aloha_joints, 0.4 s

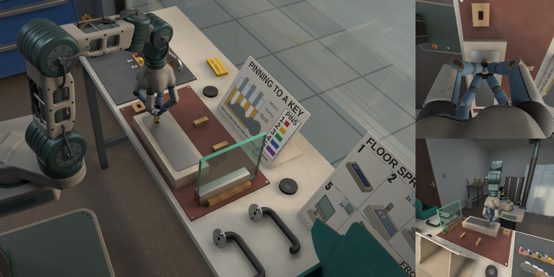R joints 41 -61 1 111 0 68 58, 483 0 111, -1 0 -100, 79 -62 0, 21, tips 0 -20 156, 20 0 156, 0 20 156, -20 0 156. Torso joints 529. Base. Camera 192 -873 984, 32 59 -74, 91 -41 7
[0.712, -1.060, 0.011, 1.942, -0.004, 1.195, 1.018, 0.13, 0.000, -0.020, 0.156, 0.020, 0.000, 0.156, 0.000, 0.020, 0.156, -0.020, 0.000, 0.156, 0.529, 0.000, 0.000, 0.000]

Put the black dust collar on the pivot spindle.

[0.713, -1.063, 0.019, 1.954, 0.000, 1.176, 1.017, 0.04, 0.000, -0.001, 0.145, -0.011, 0.000, 0.136, 0.000, -0.010, 0.136, 0.011, 0.000, 0.136, 0.529, 0.000, 0.000, 0.000]
